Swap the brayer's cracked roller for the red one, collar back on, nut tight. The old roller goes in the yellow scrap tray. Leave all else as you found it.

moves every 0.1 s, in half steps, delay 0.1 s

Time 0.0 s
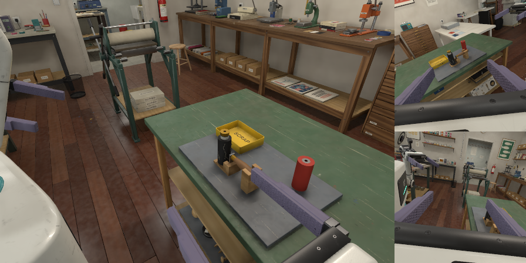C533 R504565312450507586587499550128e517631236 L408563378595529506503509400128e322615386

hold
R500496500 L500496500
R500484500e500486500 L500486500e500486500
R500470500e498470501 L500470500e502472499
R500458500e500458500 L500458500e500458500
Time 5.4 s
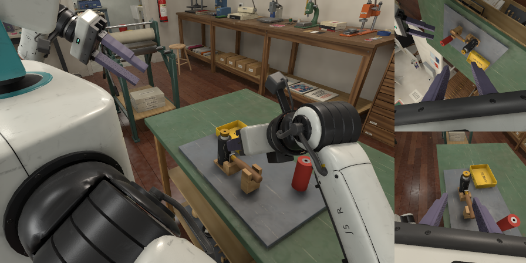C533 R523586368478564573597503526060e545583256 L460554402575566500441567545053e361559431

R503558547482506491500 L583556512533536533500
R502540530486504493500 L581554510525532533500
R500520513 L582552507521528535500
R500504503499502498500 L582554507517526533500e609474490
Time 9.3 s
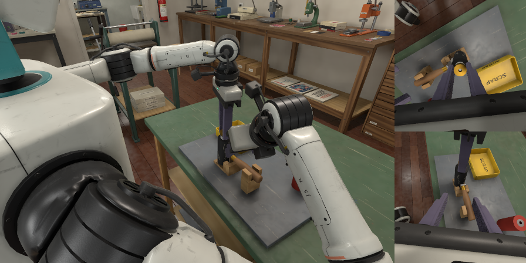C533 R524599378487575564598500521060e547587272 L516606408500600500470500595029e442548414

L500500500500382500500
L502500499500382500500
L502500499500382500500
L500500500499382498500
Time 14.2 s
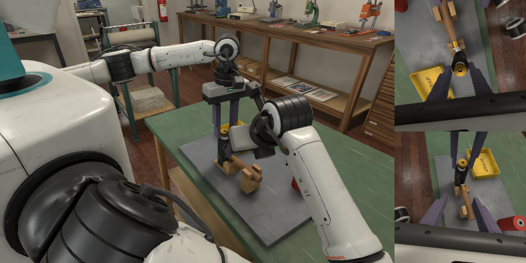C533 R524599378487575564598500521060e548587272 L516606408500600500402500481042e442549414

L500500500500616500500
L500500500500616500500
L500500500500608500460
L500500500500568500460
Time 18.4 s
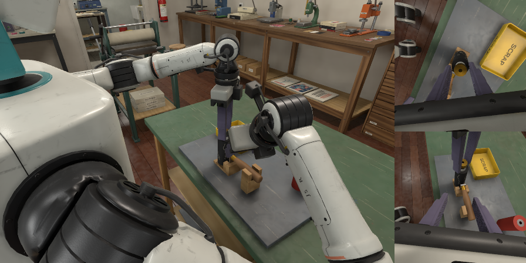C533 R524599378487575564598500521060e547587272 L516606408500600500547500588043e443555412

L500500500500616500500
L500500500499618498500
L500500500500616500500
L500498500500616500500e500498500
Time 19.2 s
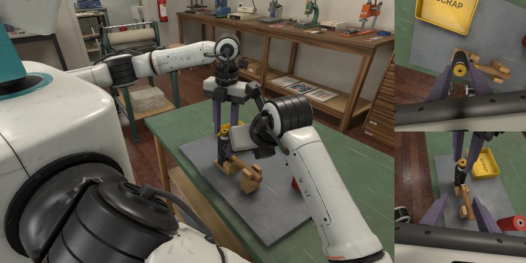C533 R524599378487575564598500521060e548587272 L516605409500600500579500439043e442552413

L500500500499616498500
L500500500500616500500
L500500500500616500500
L502500499500616500500
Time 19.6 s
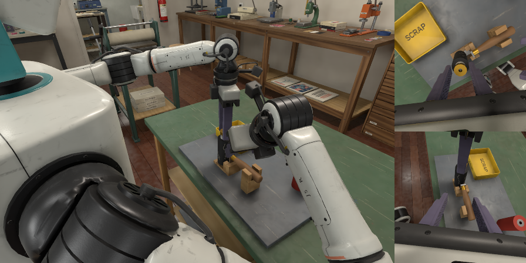C533 R524599378487575564598500521060e548587272 L516605409500600500504500400043e442550414

L500500500500616500500
L500500500500616500500
L500500500498616501500
L500500500500616500500
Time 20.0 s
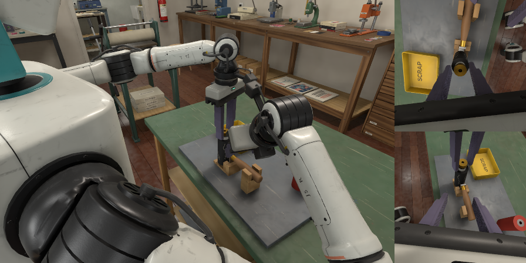C533 R524599378487575564598500521060e548587272 L516605408500600500426500433043e442549414

L500498500500616500500
L498498501500616500500
L500500500500616500500
L500500500500616500500
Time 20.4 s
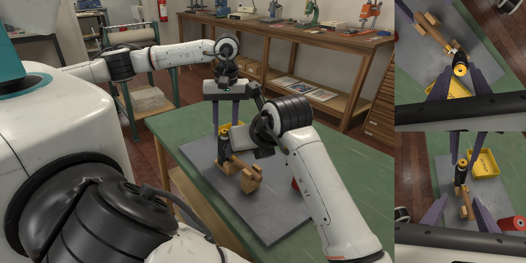C533 R524599378487575564598500521060e548587272 L516605409500600500401500514043e442548414

L500500500500608500460
L500500500500568500460
L500500500501524502460
hold
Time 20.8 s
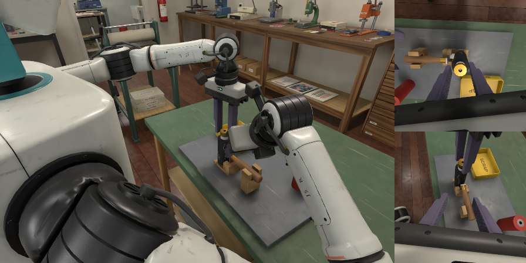C533 R524599378487575564598500521060e548587272 L516605409500600500436500577043e442547414

hold
L500500500499500498471
hold
hold
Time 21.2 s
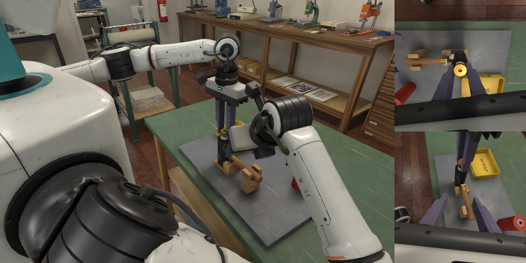C533 R524599378487575564598500521060e548587272 L516605409500600500436500577029e442547414

hold
L500500500500452500500e500508500
L500500500500402500500
L500500500500384500500
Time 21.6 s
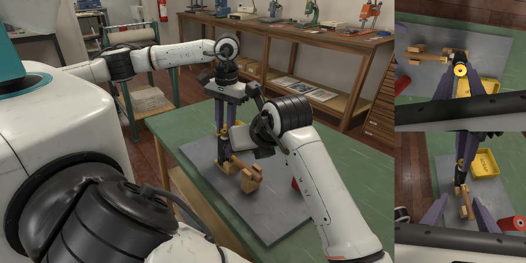C533 R524599378487575564598500521060e548587272 L516605408500600500413500550029e442548414

L500500500500384500500
L500500500500384500500
L500500500500384500500
L500500500500384500500
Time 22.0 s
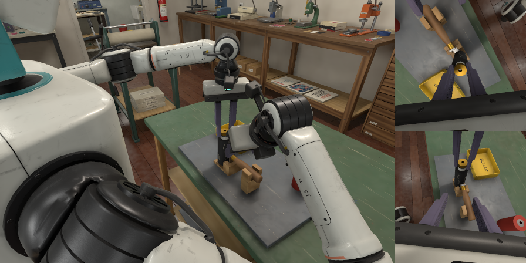C533 R524599378487575564598500521060e548587272 L516605408500600500406500466029e442549414

L500500500500384500500
L500502500500384500500e499510498
L500502500500384500500
L500502500500384500500
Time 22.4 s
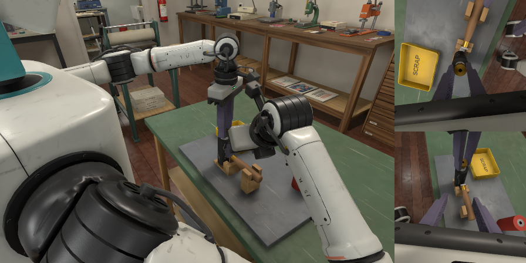C533 R524599378487575564598500521060e548587272 L516605409500600500456500410029e442550414

L500502500500384500500
L500502500500384500500
L500502500500384500500
L500502500500384500500
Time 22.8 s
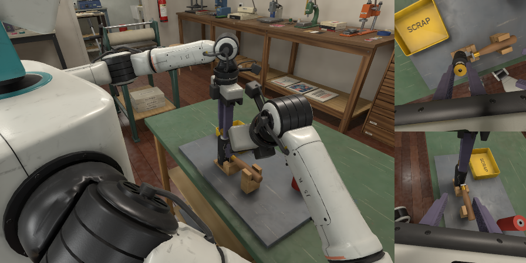C533 R524599378487575564598500521060e548587272 L516605409500600500550500413029e442551414

L500502500500384500500e503512497
L500502500500384500500
L500502500500384500500
L500502500500384500500
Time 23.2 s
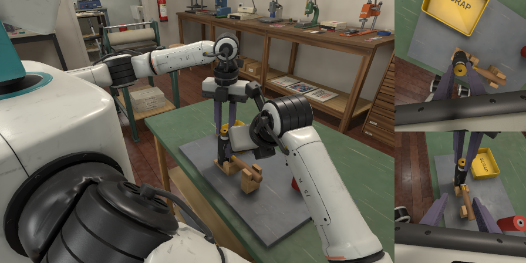C533 R524599378487575564598500521060e548587272 L516605409500600500596500472029e442552414

L500502500500384500500
L500502500500384500500
L500502500500382500500
L500502500500382500500
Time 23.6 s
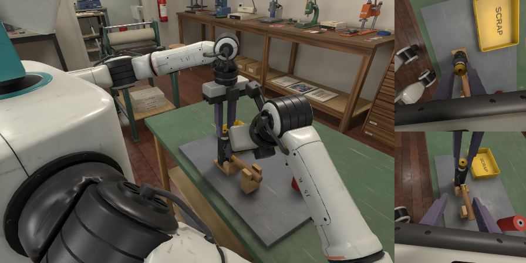C533 R524599378487575564598500521060e548587272 L516605409500600500583500555029e442553413

L500502500500392500514
L500502500500432500500e502514496
hold
hold
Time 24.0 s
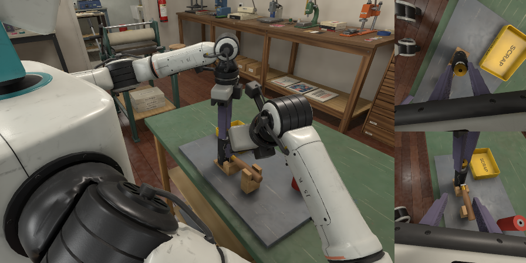C533 R524599378487575564598500521060e548587272 L516605408500600500534500594043e443555413

hold
hold
L502500499500548500500
L502500499500596500500
L500500500500614500500
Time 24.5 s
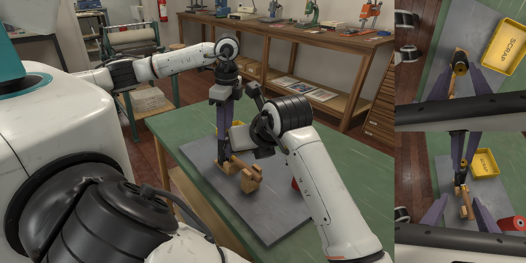C533 R524599378487575564598500521060e548587272 L516605408500600500565500576043e443555413

L498500501500616500500
L498500501500616500500
L500498500500616500500
L500498500500616500500
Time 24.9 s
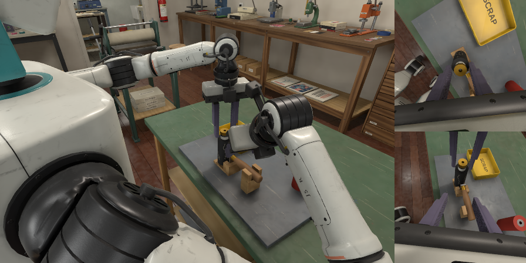C533 R524599378487575564598500521060e548587272 L516605408500600500599500511043e442553413

L500500500500616500500
L501500502500616500500
L502500499500616500500
L502500499500616500500
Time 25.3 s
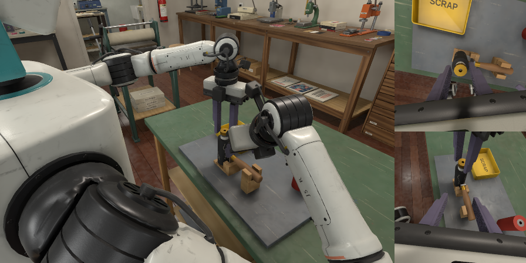C533 R524599378487575564598500521060e548587272 L516605409500600500572500431043e442551414

L500500500500616500500
L498500501500616500500
L500500500500616500500
L500500500500616500500
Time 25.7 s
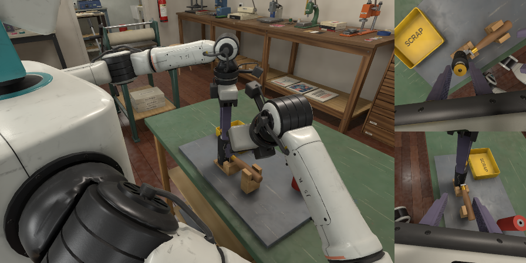C533 R524599378487575564598500521060e548587272 L516605408500600500493500400043e442550414

L500500500500616500500
L500500500500616500500
L500498500500616500500
L500498500500616500500e503502500
